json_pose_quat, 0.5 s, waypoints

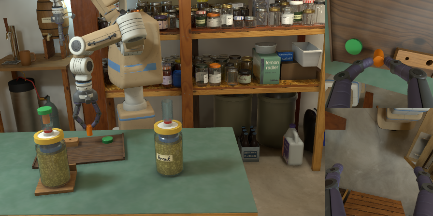R 341 -225 298, 0 0 -100, 0 100 0, 126, tips 0 -74 146, 0 74 147. L 245 503 90, 1 1 -100, 99 15 1, 17, tips 0 17 146, 0 -17 146. Base. Camera 224 1935 668, -18 -92 -35, -98 20 -5
{"right": {"position": [0.341, -0.225, 0.298], "rotation": [0.001, -0.001, -1.000, -0.001], "gripper": 0.126, "thumb": [0.000, -0.074, 0.146], "index": [0.000, 0.074, 0.147]}, "left": {"position": [0.245, 0.503, 0.090], "rotation": [0.001, 0.651, 0.759, 0.005], "gripper": 0.017, "thumb": [0.000, 0.017, 0.146], "index": [0.000, -0.017, 0.146]}, "base": [0.000, 0.000, 0.000]}

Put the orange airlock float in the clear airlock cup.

{"right": {"position": [0.340, -0.225, 0.298], "rotation": [0.000, -0.001, -1.000, 0.000]}, "left": {"position": [0.174, 0.632, 0.216], "rotation": [0.000, 0.651, 0.759, 0.004], "gripper": 0.003, "thumb": [0.000, 0.009, 0.143], "index": [0.000, -0.006, 0.143]}}
